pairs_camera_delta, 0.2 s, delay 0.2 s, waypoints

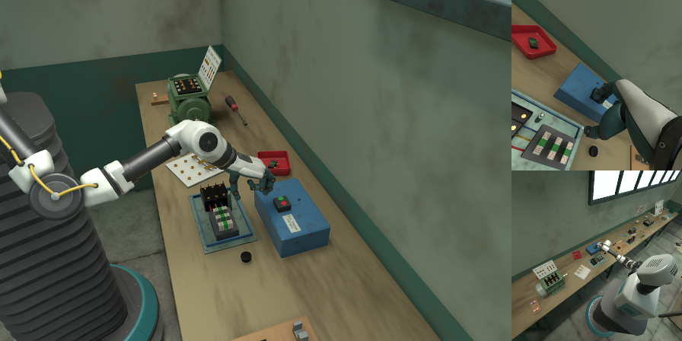R -12 56 948, 7 81 58, 95 -24 22, 59, tips 15 9 125, 24 83 126, 6 83 125, -10 40 66, -21 39 60. Base. Camera 747, -1 -80 -60

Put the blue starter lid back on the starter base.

position x=+78 y=-4 z=+4 rotation rx=+3.2 ry=+0.8 rz=-1.7 grip=-13 thumb thumb_x=+0 thumb_y=+10 thumb_z=-1 index index_x=-1 index_y=-7 index_z=+0 middle middle_x=+0 middle_y=-7 middle_z=-1 little little_x=+0 little_y=+0 little_z=-1 | base forward=+0 left=+0 turn_left=+0.0
